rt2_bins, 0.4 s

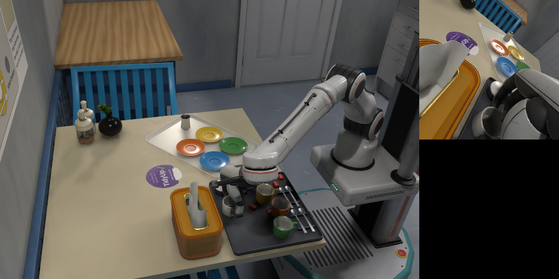R 642 230 783, 1 1 -100, 0 -100 -1, 30, tips 22 31 164, 22 102 163, 9 62 100, -14 57 89, -30 56 80. Base. Camera 951 1082 1655, -22 -79 -57, -97 25 3

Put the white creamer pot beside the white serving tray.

0 134 106 166 128 128 128 227 128 128 127 128 128 127 128 128 124 127 129 124 127 129 125 128 128 128
